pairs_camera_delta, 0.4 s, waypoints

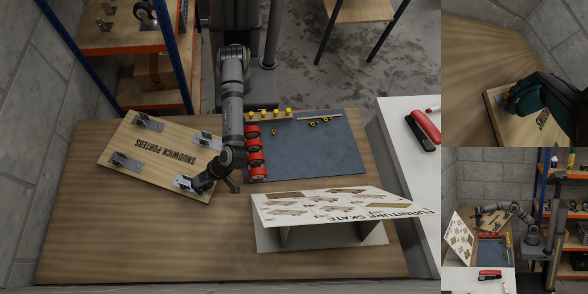R -57 142 868, 4 44 90, -98 17 -4, 12, tips 12 25 105, 20 50 106, 5 50 106. Base. Camera 890, -5 -44 -90

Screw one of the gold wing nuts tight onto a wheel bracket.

position x=-12 y=+22 z=-17 rotation rx=-0.8 ry=-8.1 rz=-17.6 grip=+24 thumb thumb_x=+1 thumb_y=-12 thumb_z=-1 index index_x=+0 index_y=+13 index_z=-1 middle middle_x=+0 middle_y=+14 middle_z=-1 | base forward=+0 left=+0 turn_left=+0.0
